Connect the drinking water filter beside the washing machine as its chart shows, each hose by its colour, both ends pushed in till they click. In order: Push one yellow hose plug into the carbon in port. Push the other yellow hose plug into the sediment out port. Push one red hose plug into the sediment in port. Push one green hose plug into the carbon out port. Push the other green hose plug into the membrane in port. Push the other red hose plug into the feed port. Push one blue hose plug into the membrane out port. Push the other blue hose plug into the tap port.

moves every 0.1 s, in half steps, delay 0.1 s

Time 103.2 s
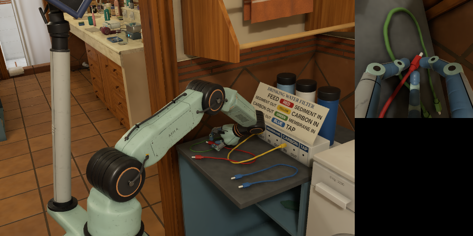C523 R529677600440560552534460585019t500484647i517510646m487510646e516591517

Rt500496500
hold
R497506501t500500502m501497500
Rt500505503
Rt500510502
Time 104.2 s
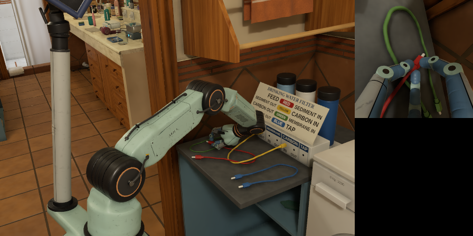C523 R529678600440560552534460585013t500491648i517510646m489510647e516591517

Rt500490498m497487499
Rm498491498
Rt500499500m499498499
Rt500503501m499502499
Rt500507502m498502500
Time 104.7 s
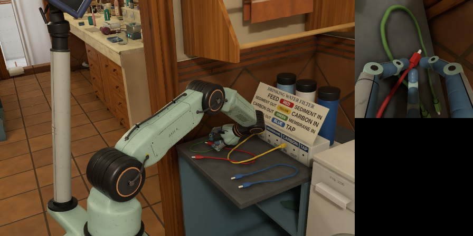C523 R529677600440560552533460585016t500483645i517510646m490505646e516591517

Rt500503502m503498500
Rt500510501m503497501
Rt500510501m507493500
Rt500511499m506491499
Rt500512496m506487498
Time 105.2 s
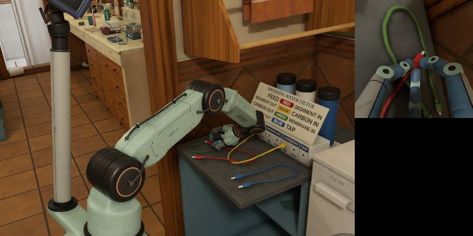C523 R529677600439560552534460585011t500492650i517510646m492509649e516591517

Rt500512492m508482493
Rt500505494m508479491
Rt500498496m504480492
hold
hold
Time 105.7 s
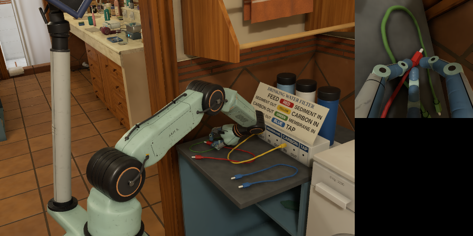C523 R529677601439560552534460585011t500487648i517510646m492504649e516591517

hold
hold
hold
hold
R501494498
R504484500500504500500
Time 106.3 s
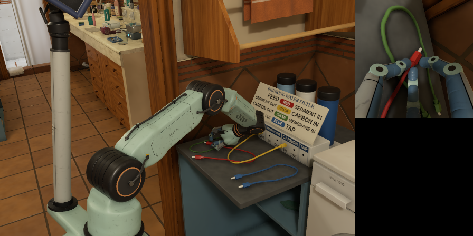C523 R529677601439560552534460585012t500486648i517510646m492502648e516591517

R506480500500512500500t500509498m502503498
R508482501500522500500t500517496m504507497
R512482503500532500500t500517496m504510497
R514482503500540500500t500518494m506504496
R518484503500550500500t500514493m508494495
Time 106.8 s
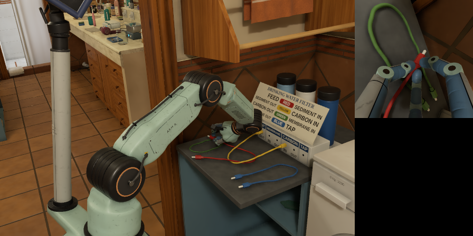C523 R532672601451560563550460577011t500496647i517510646m491514647e515582515

R520486504500558500500t500507494m509482494
R522488504500562500500
R522490504498562499500
R522494504498558499500
R521496506500556500500
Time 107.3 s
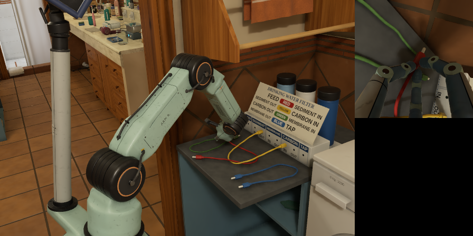C523 R538669603491560580583460539010t500495646i517510646m492511647e507567511

R519496505500550500500
R517496507500544500500
R516496508501540498500
R516498508499538497500
R516498508498536499500
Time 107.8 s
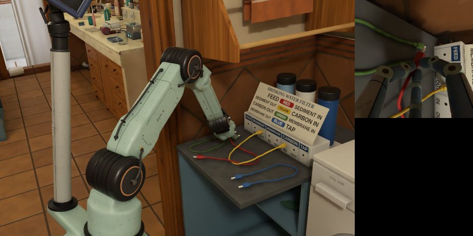C523 R545668605525560576592460500010t500495646i517510646m492511648e500562513

R514498508500532500500
R516498508501530498500
R515500510501530498500
R516500508500532500500
R516498508500534500500
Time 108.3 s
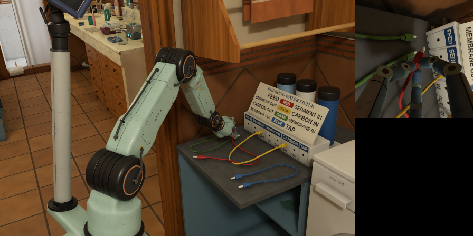C523 R549668607547560565588460474010t500495646i517510646m492511648e495563517

R518500509501534498500
R522502511501536498500
R525500512500540500500
R528502511500542500500
R529502514501540498500
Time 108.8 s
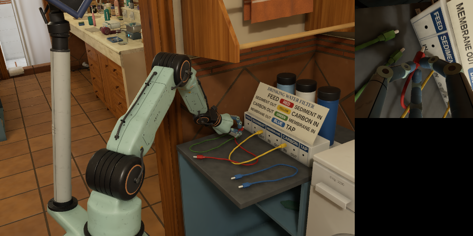C523 R556668609566559546574460445010t500495646i517510646m492511648e492568523

R529504514500536500500
R525504514500524500500
R522502511500514500500
R513502505
R504500501501502498500
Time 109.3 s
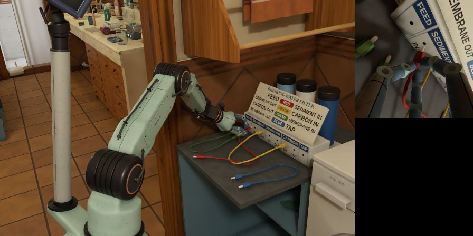C523 R563669612575560529559460430010t500495646i517510646m492511648e491578530

hold
hold
R502500501
R504502501
R507506503
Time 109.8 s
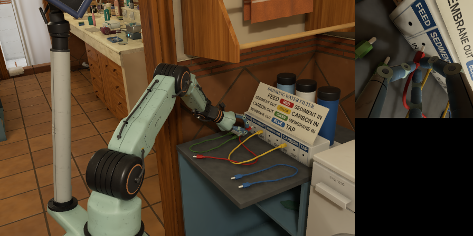C523 R564669612575559529558460429010t500495646i517510646m492511648e491579530

R509506504
R509506504
R507504503
R507502505499502502500
R505498509499506502500
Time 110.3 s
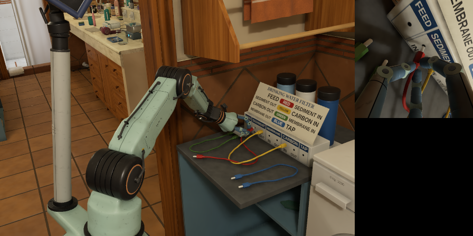C523 R566670613575559528558460429010t500495646i517510646m492511648e492581531

R504496512499510502500
R501496513499512504500
R499496513499510504500
R502496512499510504500
R505498509499508502500
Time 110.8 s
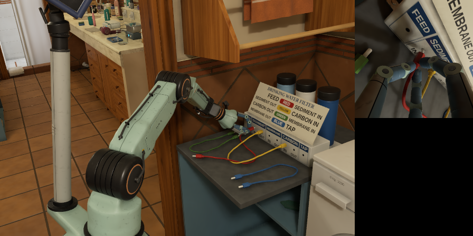C523 R567669615576562521553461425010t500495646i517510646m492511648e491586533

R508500507
R510500506t500495501
R512498507t500493501
R511500504t500492501
R509500504t500497501
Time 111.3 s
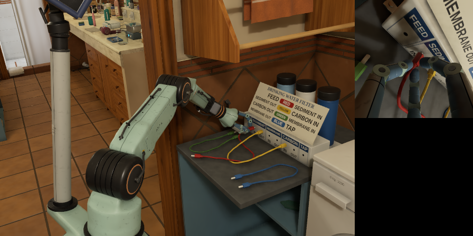C523 R568669617576563518551461423012t500488647i517510646m490506647e491590534

R510502506t500503500
Rt500510499
R502502501500500500500
R502500501t500508497
Rt500510494
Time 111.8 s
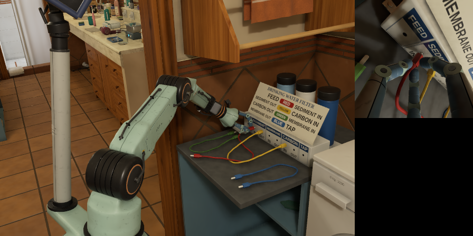C523 R568669617576563518551461424012t500489649i517510646m491506647e492590535

R504502501t500513491
Rt500515489
Rt500517488
Rt500518489
R504500501501498498500
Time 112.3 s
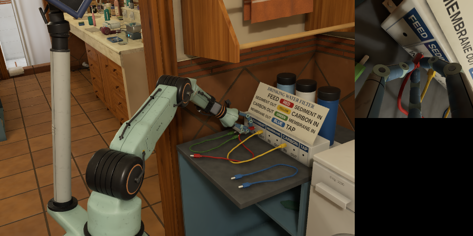C523 R568669617576563518551461423010t500493645i517510646m491509647e492590535

R502500501502492494500
R503500497504488489500
R506502496505486487500
R505500498505484487500
R506500496505482487500
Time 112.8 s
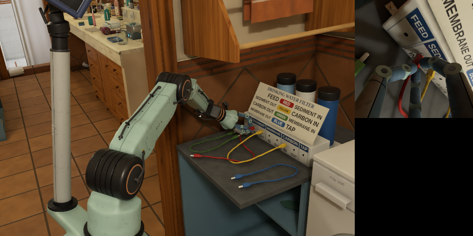C523 R568669617578556527554459427008t500498642i517510646m490510648e492587533

R506502496505484487500
R505502498507484488500
R505502498507484488500
R507500498503490493500
R506500500
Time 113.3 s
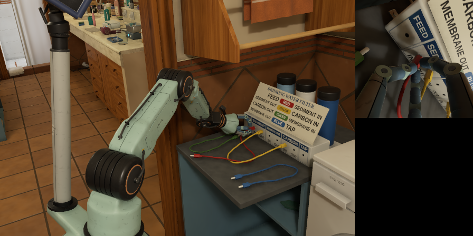C523 R568669616579546541560456433008t500497643i517510646m489510648e493583531

hold
hold
Rt500487500m494503500
Rt500489498m491505500
Rt500489498m491507500
Rt500490501m495503500
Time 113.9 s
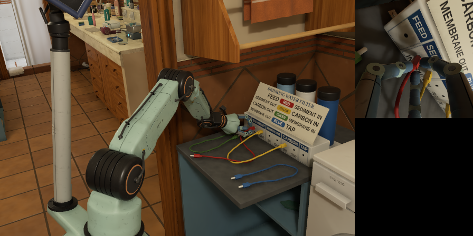C523 R569669616579546541560455434019t500488641i517510646m484512648e494583531

Rt500494504m501498499
Rt500497505m503496499
Rm502496499
Rt500500502
Rt500500501
hold
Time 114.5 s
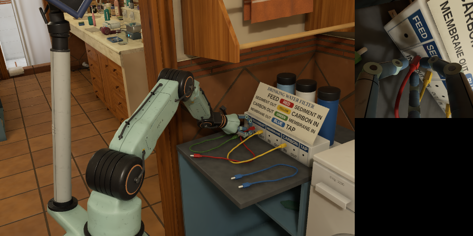C523 R569669616579545541560455434023t500481646i517510646m483510647e494583531

hold
R499502497511500504500
R500502496522500509500
R500500496526502510500
R499502497524502510500
R501502498515500506500
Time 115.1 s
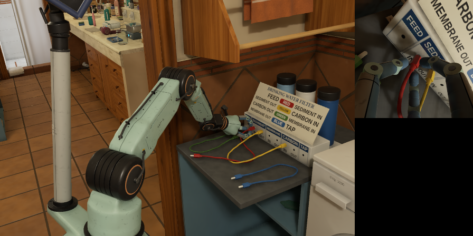C523 R569669616577543547562470427023t500481646i517510646m483510647e495582530

hold
hold
hold
Rt500511500m509495500
hold
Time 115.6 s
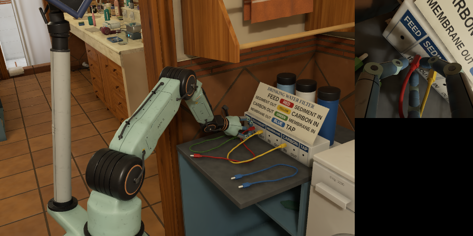C523 R569669616576542550563474426023t500481647i517510646m483510647e496582529

Rm509495500
Rt500504499m508495498
R500500500t500506499m511492496
Rt500508498m513490494
Rt500510497m514489493
Rt500511494m516487489
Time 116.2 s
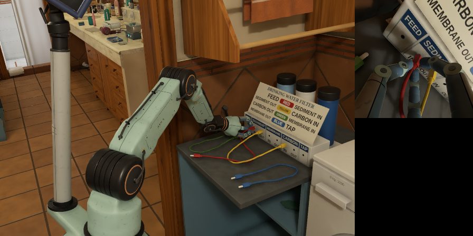C523 R568670615576542549563474426012t500490648i517510646m490507649e496581529

Rt500512493
Rt500513491m515486489
hold
hold
R504500501
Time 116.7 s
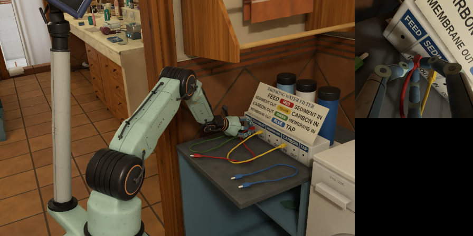C523 R569670615576543549562474426011t500491647i517510646m490507648e496581529

R507498505
R509498506
R510498506
R515498506
R517496507t500501500m504496497
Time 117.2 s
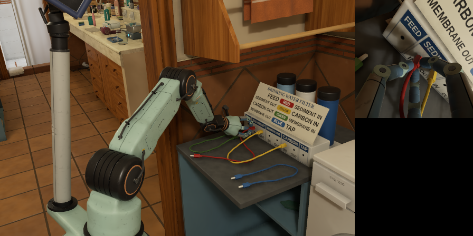C523 R569670616576543549563474426011t500491646i517510646m490507648e496582529

R516496508t500502501m506493496
R518498509t500503501m509491494
R518498509t500507499m514491493
R520498508t500511496m515494494
R520498508t500513493m515496494
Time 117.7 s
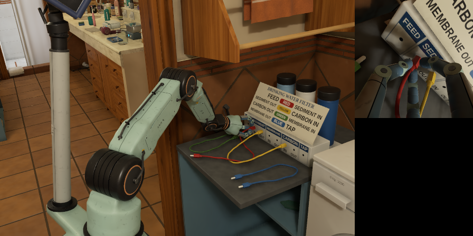C523 R570669617576543549563474427013t500489649i517510646m489504647e496582529

R517498507
R519498507
hold
hold
R513496505
R509498504
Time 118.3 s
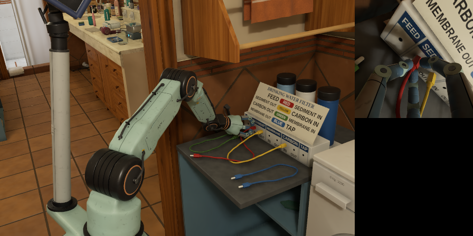C523 R571669617575544549563474427012t500490648i517510646m489505647e496583529

R506498502
R503498499
R503498499
hold
hold
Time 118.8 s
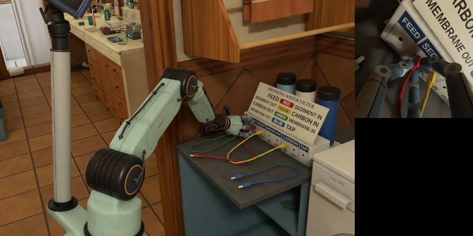C523 R570669616576543549563474426012t500490648i517510646m489506648e496582529

Rt500488499m494503500
Rt500490498m491504500
Rt500490497m491505499
Rt500494500m495503500
Rt500500501m501500500
Rt500503502m504498500
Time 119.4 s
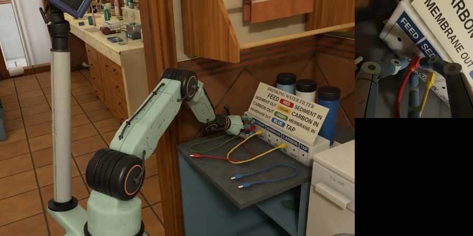C523 R571669616576542549562474426025t500479645i517510646m481511647e496583529

hold
Rt500503500m502499499
hold
hold
R488486493
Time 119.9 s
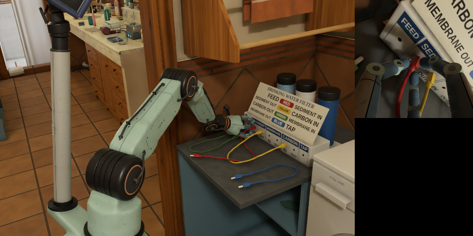C523 R571669616576542549562474426020t500483647i517510646m485509647e496583529

R469474486497498501500
R445474483489492500500
R427482484480486501500
R421500488474482501500
R426516490472480500500
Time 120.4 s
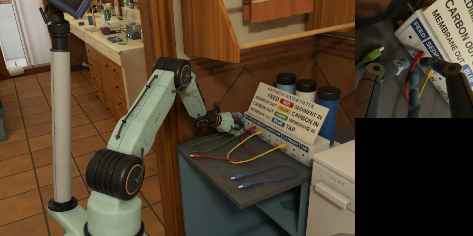C523 R557664613572548551568467434020t500483647i517510646m485509646e492572526

R449526497476484501500
R476526501484490502500
R490518503493494502500
hold
hold
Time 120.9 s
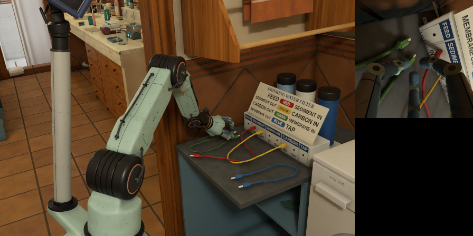C523 R548670612566555550574459448020t500483647i517510646m485509646e488570527

hold
R503508499500502500500
R506516500500504500500
R510524502
R512528503497502501500
R510524502
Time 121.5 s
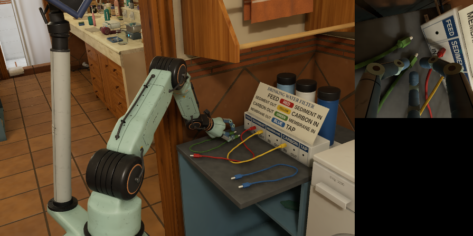C523 R549673612567556549574459446020t500483647i517510646m485509646e489573528

R506520500500500500500
R504512501
R502508501
Rt500498501m499499501
Rt500496501m499498501
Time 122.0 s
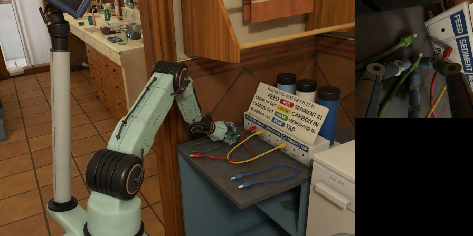C523 R550677613567556549573459446019t500485646i517510646m486509646e490576529

Rt500494502m498497501
Rt500493502m497497501
Rt500498503m500495501
Rt500501503m502494500
R500508500t500504503m504494500
Rt500505501m504495499
Rt500504500m503497499
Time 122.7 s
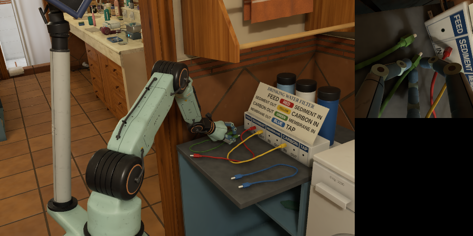C523 R550677613567556549574459446014t500487648i517510646m489505648e490576529

Rt500503498m503498497
Rt500501496m501499497
Rt500496496m498501497
Rt500494496m498500497
Rt500494498
Rt500496501m497499501
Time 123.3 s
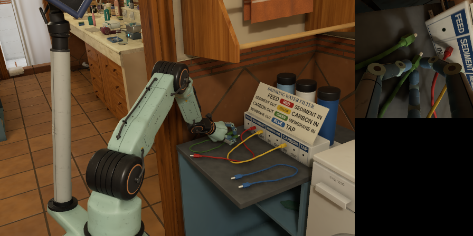C523 R551677613567556549573458446015t500486644i517510646m489507644e490576529

Rt500499505m497498503
Rm501496502
Rt500502504m507493500
Rt500510502m507493500
Rt500510501m508494499
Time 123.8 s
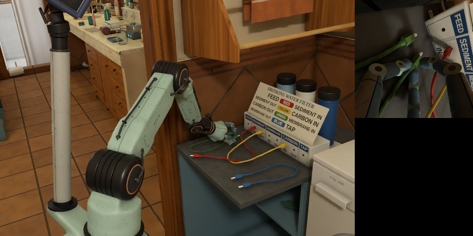C523 R550677613567556549573458446014t500487646i517510646m489505646e490576529

Rt500511500m508493499
Rt500513496m510490496
Rt500512493m513486492
Rt500503495m511484491
Rt500494498
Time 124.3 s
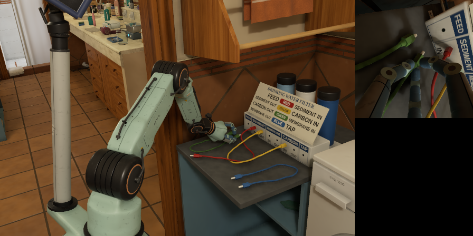C523 R550677613567556549574459446010t500493650i517510646m491509650e490576529

Rt500492498
hold
hold
hold
hold
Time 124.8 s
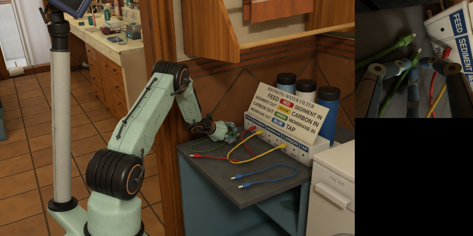C523 R551677613567556549573458446013t500485647i517510646m492502648e490576529

R498496499500500500500
R500484496
R508468486502502501500t500502499
R517460472t500507498m506493495
R526462455500504500500t500508498m503495497
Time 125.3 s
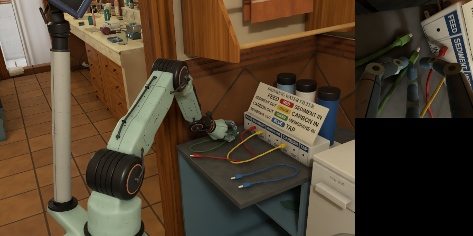C523 R551673611568555549573459445014t500480648i517510646m495499646e490573528

R535468439499506502500t500509498m501495498
R541472422499508504500t500509498
R548478411497510503500m501493498
R553484405497512503500
R553490405497512503500
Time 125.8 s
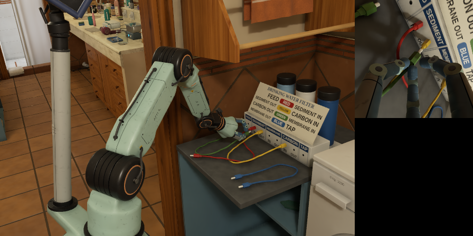C523 R561665593569557544570460441012t500483649i517510646m495500647e494561517

R552496406497512503500
R556500408495514502500
R561506410495516502500
R565510416497516501500
R566514436500514500500
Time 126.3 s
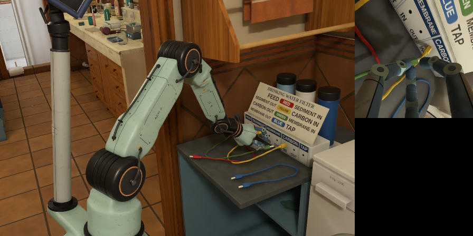C523 R577664567572560534564460434011t500487648i517510646m493497647e500556507

R562518456500512500500
R538512479
R512504496501502498500
hold
hold
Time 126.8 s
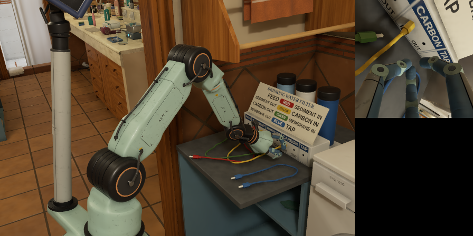C523 R589667556575560528558460429011t500487648i517510646m493497647e506559504

R484500519500506500500
R465498540501514498500
R451496558501522498500
R444496566500530500500
R447500563499534504500
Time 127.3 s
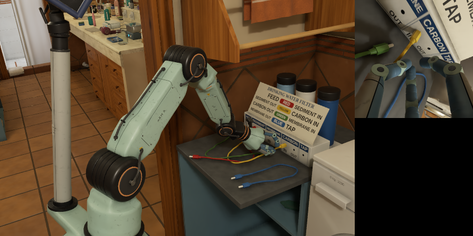C523 R583667564578559521551460424011t500487648i517510646m493497647e502560510

R455504555499534508500
R472512538498530510500
R489518522499520508500
R498514510500510504500
R499504502
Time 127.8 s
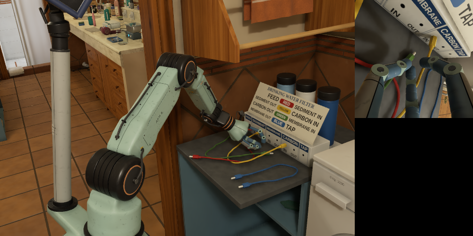C523 R573669575577564498530461413011t500487648i517510646m493497647e496569521

hold
R500500500
Rt500498499m495510500
hold
Rm494509500
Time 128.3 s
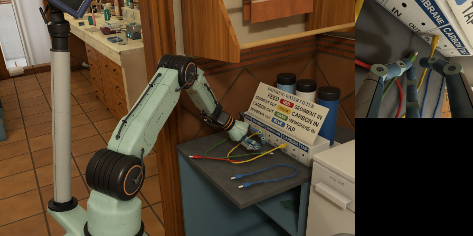C523 R573669576577564498529462413012t500486647i517510646m492501647e496569522

hold
hold
hold
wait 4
R503510499500502500500
R506520496
